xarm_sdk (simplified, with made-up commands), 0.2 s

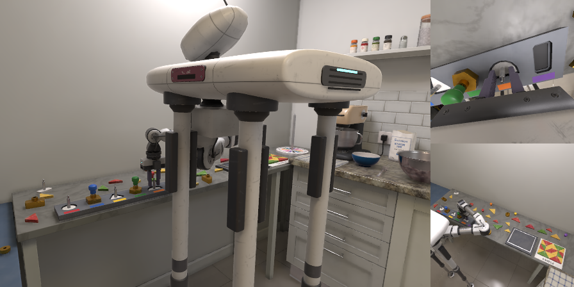R 558 25 905, 0 1 -100, -7 -100 -1, 28. Base. Camera -514 539 1320, 76 -62 -19, -63 -78 2
arm.set_servo_cartesian([557.8, 25.2, 905.4, -179.5, -0.2, -3.7])
arm.set_gripper_position(215)
base.move(0.0, 0.0, 0.0)

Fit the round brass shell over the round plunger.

arm.set_servo_cartesian([557.8, 25.2, 926.4, -179.5, -0.3, -3.7])
base.move(-0.2, -0.1, 0.0)
